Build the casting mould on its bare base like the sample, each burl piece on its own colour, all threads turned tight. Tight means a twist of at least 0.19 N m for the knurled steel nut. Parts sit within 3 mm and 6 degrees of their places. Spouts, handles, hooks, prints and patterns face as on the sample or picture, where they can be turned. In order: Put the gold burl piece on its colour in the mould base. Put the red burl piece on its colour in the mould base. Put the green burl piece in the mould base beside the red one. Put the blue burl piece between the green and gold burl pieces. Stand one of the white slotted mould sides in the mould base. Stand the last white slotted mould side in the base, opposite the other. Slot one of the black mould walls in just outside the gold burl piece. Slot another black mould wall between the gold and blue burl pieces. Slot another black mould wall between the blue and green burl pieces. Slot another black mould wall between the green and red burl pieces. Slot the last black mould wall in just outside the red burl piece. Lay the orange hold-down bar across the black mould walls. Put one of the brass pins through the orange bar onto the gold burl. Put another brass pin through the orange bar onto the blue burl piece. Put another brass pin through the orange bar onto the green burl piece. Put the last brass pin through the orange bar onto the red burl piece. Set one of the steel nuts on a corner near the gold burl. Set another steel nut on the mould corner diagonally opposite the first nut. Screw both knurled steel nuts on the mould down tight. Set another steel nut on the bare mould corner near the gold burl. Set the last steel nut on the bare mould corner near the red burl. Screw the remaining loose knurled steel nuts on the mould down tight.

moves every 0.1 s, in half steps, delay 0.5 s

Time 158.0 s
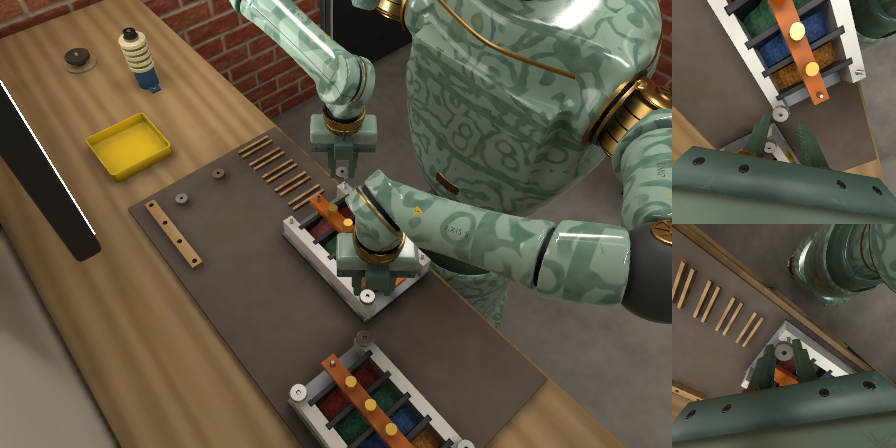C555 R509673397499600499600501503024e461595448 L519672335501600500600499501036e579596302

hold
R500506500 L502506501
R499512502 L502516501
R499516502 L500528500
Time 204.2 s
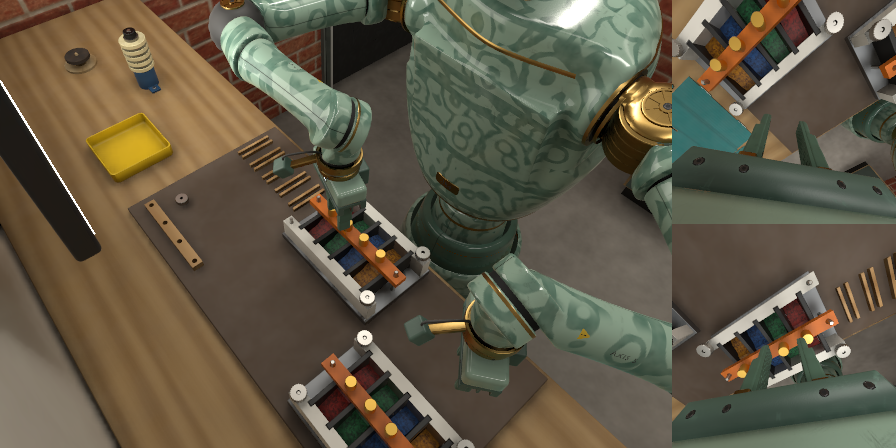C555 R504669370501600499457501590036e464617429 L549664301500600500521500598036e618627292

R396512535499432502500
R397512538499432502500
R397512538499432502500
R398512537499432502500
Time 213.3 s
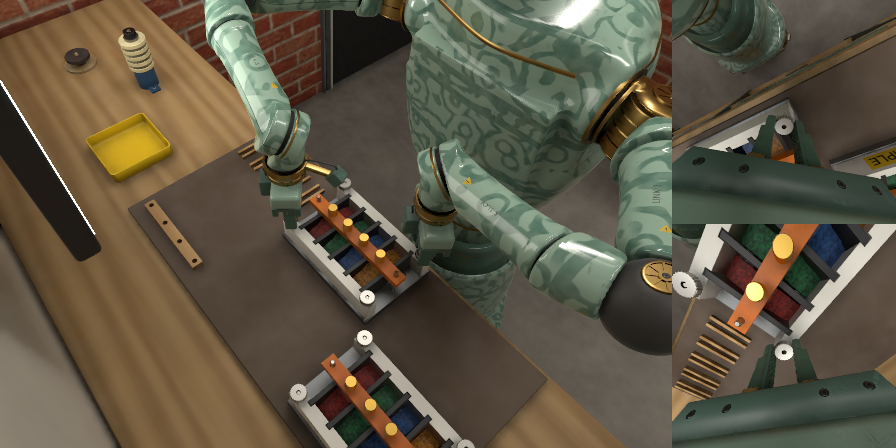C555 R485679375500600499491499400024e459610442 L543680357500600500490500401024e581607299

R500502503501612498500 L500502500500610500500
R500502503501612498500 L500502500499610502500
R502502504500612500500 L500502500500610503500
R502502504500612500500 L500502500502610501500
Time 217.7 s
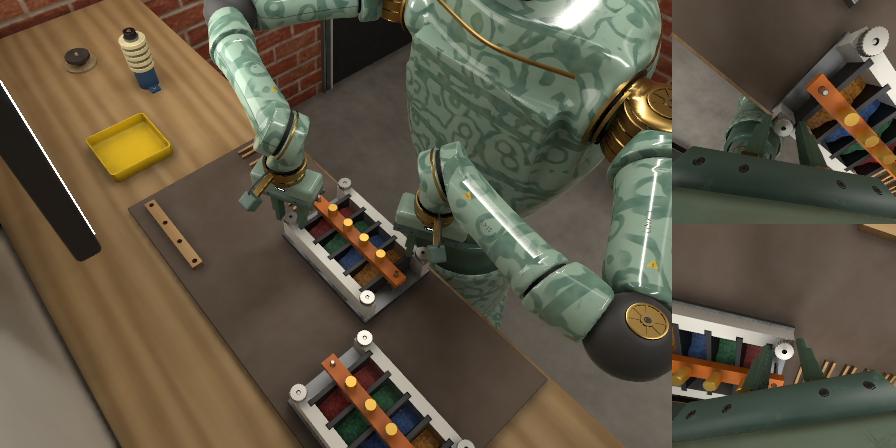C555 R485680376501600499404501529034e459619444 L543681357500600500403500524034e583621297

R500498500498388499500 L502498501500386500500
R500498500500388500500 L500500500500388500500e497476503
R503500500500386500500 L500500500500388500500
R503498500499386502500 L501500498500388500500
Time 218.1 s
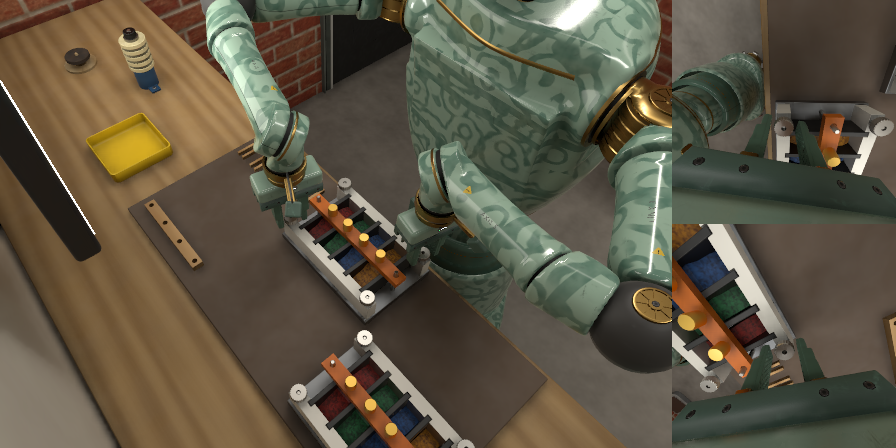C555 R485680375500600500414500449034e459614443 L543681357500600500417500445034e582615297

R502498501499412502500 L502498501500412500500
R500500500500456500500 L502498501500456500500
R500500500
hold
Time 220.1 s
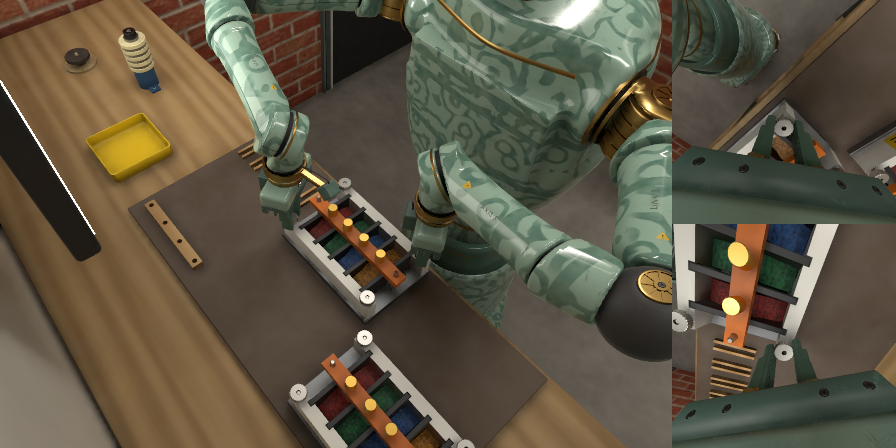C555 R485680375500600499458499409023e459610442 L543681357500600500463500407024e581610298

R503500503500614500500 L500500500502612501500
R503500503501612498500e499534504 L500500500502612501500
R503500503501612498500 L500500500500612500500
R503500503501612498500 L499500502499612502500
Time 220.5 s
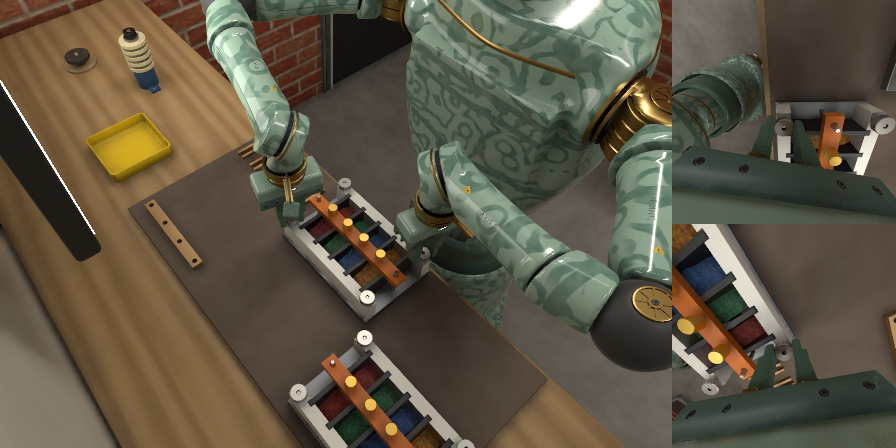C555 R485680375500600499404500470023e459614443 L543681357500600500406500466024e582616297

R503500503500612500500 L499500502500612503500
R503500503500612500500 L499500502500614503500e506538505
R503500503501614498500 L499500502502614501500
R503500503500614497500 L499500502502612501500
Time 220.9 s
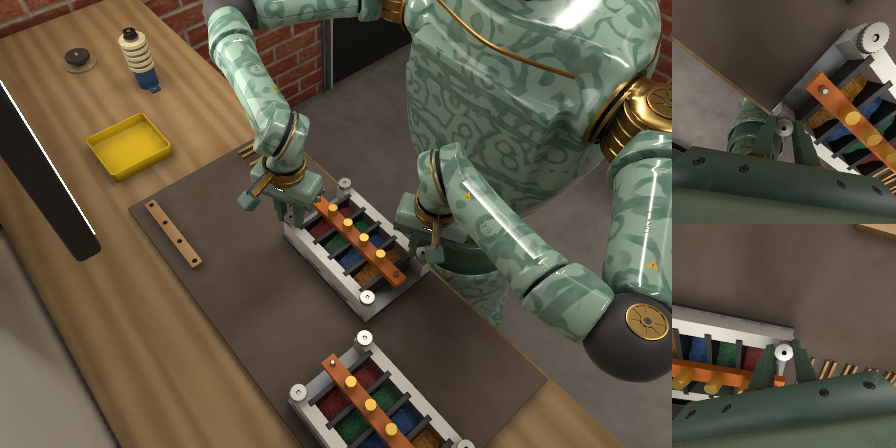C555 R485680375500600499414500551023e459620444 L543681357501600500411500547024e583623297

R503500503498612499500 L499500502500612503500e505538507
R503500503500612500500 L499500502500614503500
R503500503501612498500 L499500502502614501500
R503500503501614498500 L499500502500614500500e504540511
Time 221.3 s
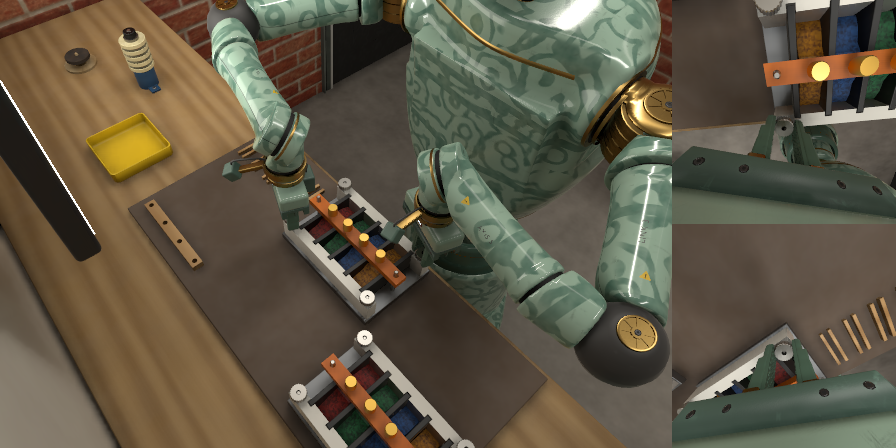C555 R484680375500600499480501598023e459626444 L543681357501600500475500597024e583629298

R503500503500614500500 L499500502499612502500
R503500503500588500500 L499500502500588503500
R503500503501544498500 L499500502502544501500
hold
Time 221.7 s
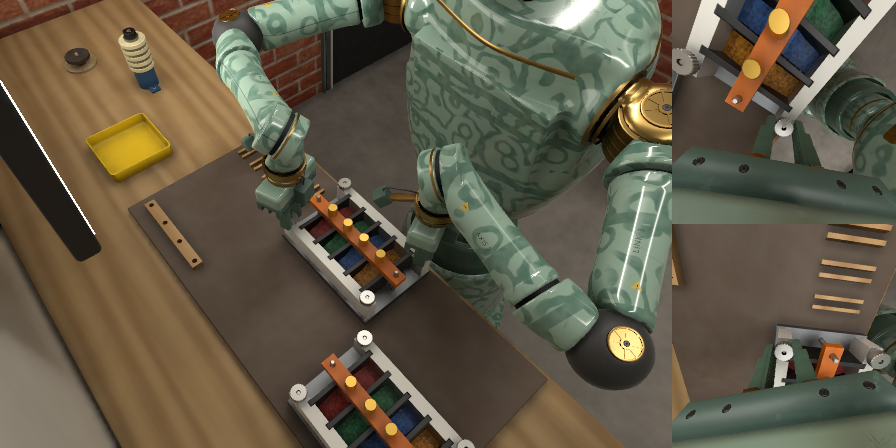C555 R484680376500600499559501581023e460632444 L543681357501600500555500584024e584637299

hold
R502500501500498500511 L499500502500500500510
hold
hold
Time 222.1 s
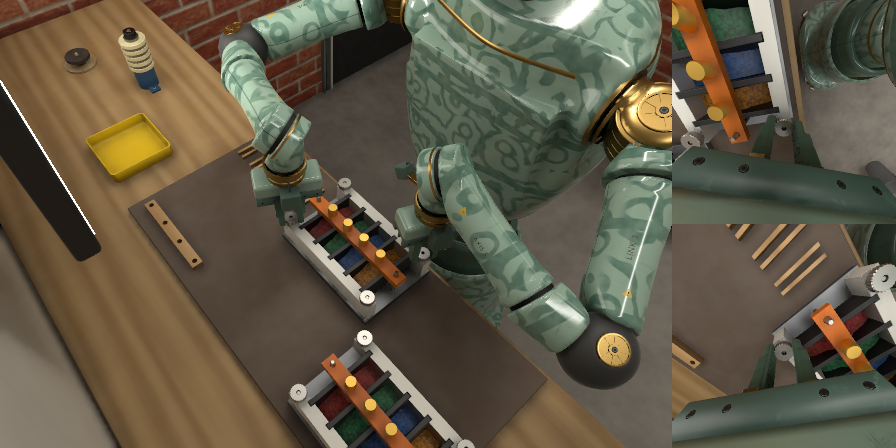C555 R485680376500600499599500517023e462638444 L543681357501600500598499522024e585644301

hold
R502498501500494500500 L502498501499492502500
R502498501500460500500 L502498501500454500500
R502500501500424500500 L502498501500414500500
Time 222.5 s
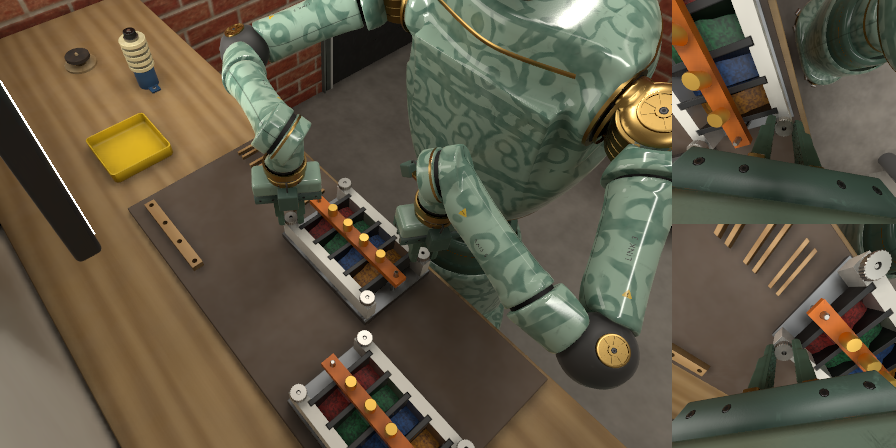C555 R485680376500600499599500511025e462639444 L543681357501600500599499517034e585644302

R500498500500406500500 L500500500500396500500e498472490
R500498500500404500500 L502500501500392500500
R500498500500404500500 L502498501500390500500
R500498500500404500500 L501498498500392500500
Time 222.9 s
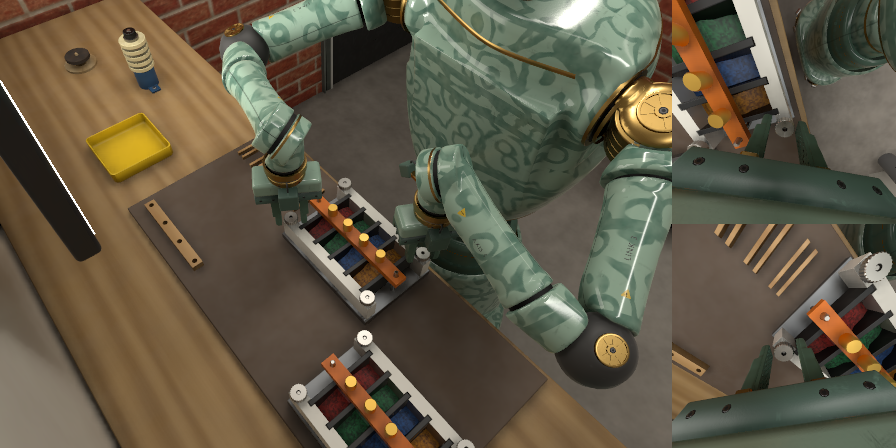C555 R485680376500600499599500513034e462639444 L543682357500600500598500519034e585644302

R502498501500404500500 L501498498500392500500e500472494
R503498500500404500500 L502498501500392500500
R503498500500404500500 L502498501500390500500
R500498500500404500500 L502498501500390500500
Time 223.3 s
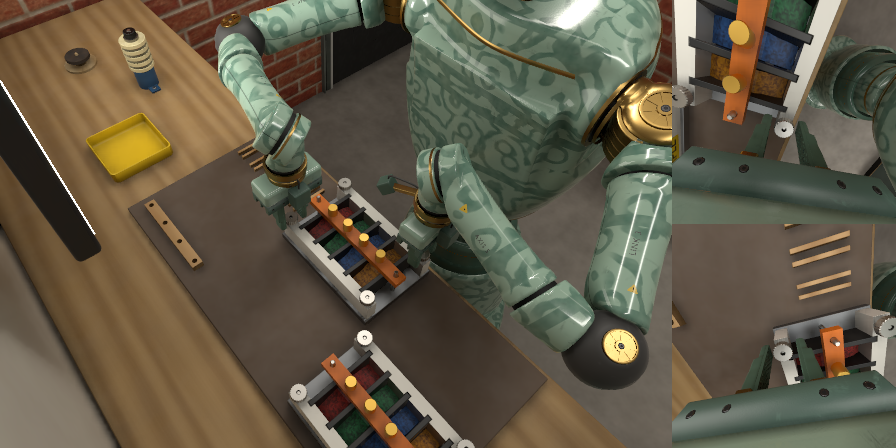C555 R485680376500600499573500569034e460634444 L543682357500600500563500578034e584638300

R500498500500404500500 L500498500500392500500
R500500500500404500500 L500498500500392500500e497476497
R502498501500402500500 L502500501500392500500
R502498501500402500500 L502500501501392498500
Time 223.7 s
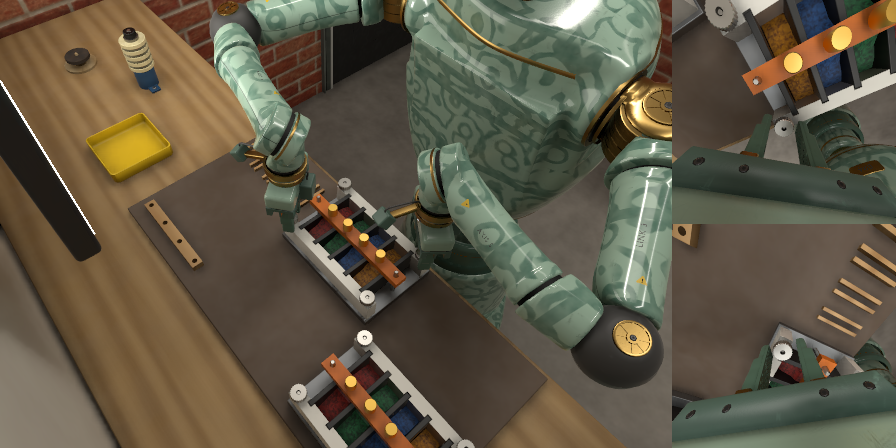C555 R485680376500600499510501599034e459628444 L543681357500600500488500599034e584631298

R500498500498404499500 L500498500500392500500
R500500500500404500500 L500498500500390500500
R500498500500404500500 L502498501500390500500
R502498501500404500500 L502498501500392500500e497476500
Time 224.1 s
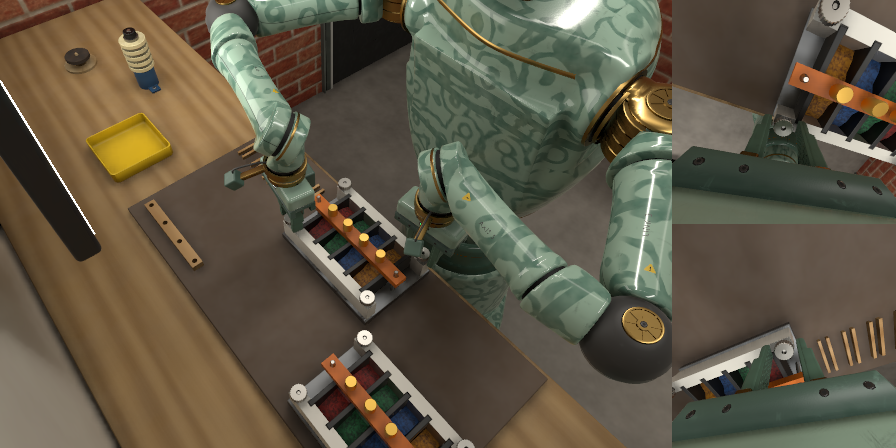C555 R485680375500600499442501582034e459622444 L543681357500600500420500560034e583624297

R502498501500404500500 L502498501500392500500
R500498500500404500500 L500500500501390498500
R500498500500404500500 L500498500500392500500
R500498500500404500500 L502498501500392500500
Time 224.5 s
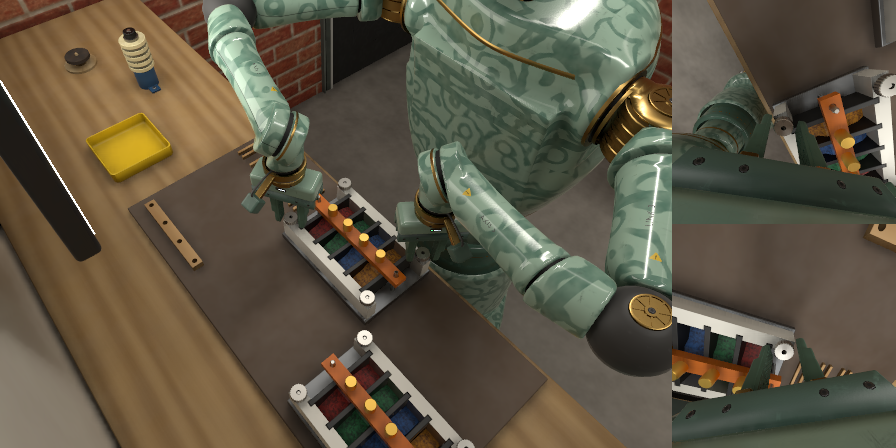C555 R485680375500600499403500524034e459618444 L543681357500600500401500484034e582617297

R502498501500402500500 L502498501500392500500e497476503
R502498501500404500500 L501500498500390500500
R503500500500404500500 L501500498500390500500
R500498500500404500500 L502498501500392500500
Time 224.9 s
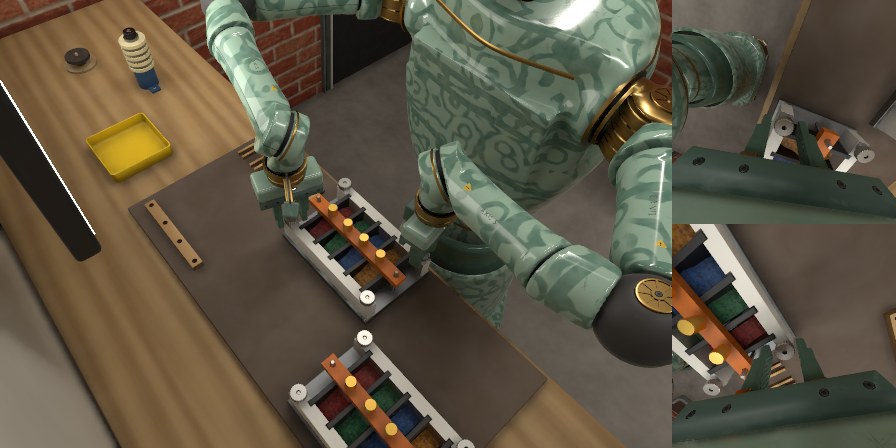C555 R485680375500600499411500454034e459613443 L543681357500600500443500418034e581611298

R500498500500404500500 L502498501500392500500
R500498500500410500500 L502498501500400500500e498480506
R503498500500442500500 L500498500500436500500
hold
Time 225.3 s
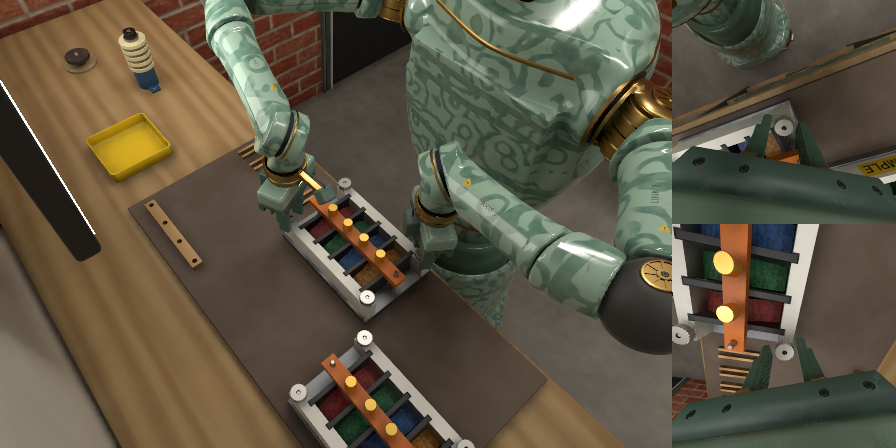C555 R485680375500600499463499407034e459609442 L543681357500600500520500402034e580605299

R500500500 L500500500502496501500
hold
hold
R502498501500500500484 L502498501500502500484
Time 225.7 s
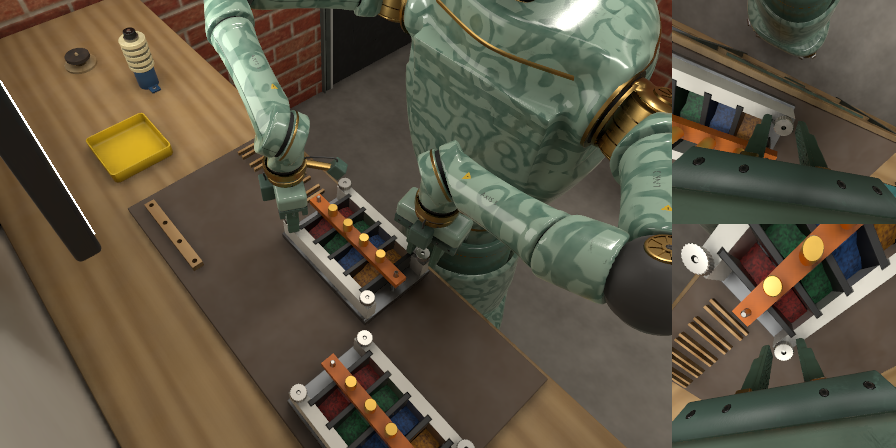C555 R485680375500600499531499405034e460606441 L543681357500600500583500444034e579599301

hold
hold
hold
R501498498498506499494 L502500501500506500493
